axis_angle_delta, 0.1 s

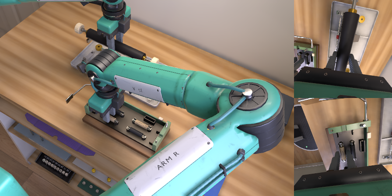R 477 -70 55, -1 0 -100, 100 1 -1, 19. L 666 34 133, -1 0 -100, 100 1 -1, 35. Base. Camera 102 -382 812, 52 27 -81, 51 -86 5

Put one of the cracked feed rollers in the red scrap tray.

right position: 0.0 0.0 -0.7; rotation: 0.29 -0.70 -0.66 0.1
left position: -0.1 0.0 0.2; gripper: 0.0
base: 0.0 0.0 0.0
